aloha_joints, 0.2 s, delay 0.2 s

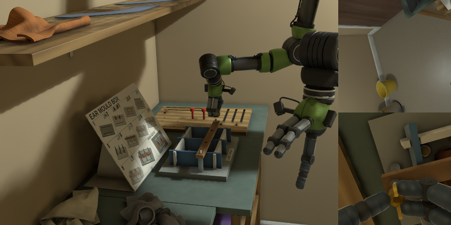R joints 17 4 86 -36 -107 -67, 422 -385 116, 0 1 -100, 70 71 1, 7, tips 0 -13 129, 12 10 131, -12 13 131. L joints 25 29 82 0 -105 0, 684 497 325, 66 30 -69, -63 -29 -72, 126, tips 0 75 145, 12 -74 147, -12 -74 147. Torso joints 809. Base. Camera 1128 1125 690, -30 -90 -31, -94 33 -5
[0.430, 0.509, 1.435, 0.000, -1.832, 0.004, 1.00, 0.000, 0.075, 0.145, 0.012, -0.074, 0.147, -0.012, -0.074, 0.147, 0.290, 0.068, 1.498, -0.627, -1.873, -1.177, 0.06, 0.000, -0.013, 0.129, 0.012, 0.010, 0.131, -0.012, 0.013, 0.131, 0.809, 0.000, 0.000, 0.000]

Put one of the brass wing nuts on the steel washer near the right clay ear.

[0.430, 0.509, 1.434, 0.000, -1.831, 0.004, 1.00, 0.000, 0.075, 0.145, 0.012, -0.074, 0.147, -0.012, -0.074, 0.147, 0.310, 0.056, 1.489, -0.586, -1.828, -1.160, 0.00, 0.000, -0.010, 0.128, 0.012, 0.008, 0.129, -0.012, 0.009, 0.128, 0.809, 0.000, 0.000, 0.000]
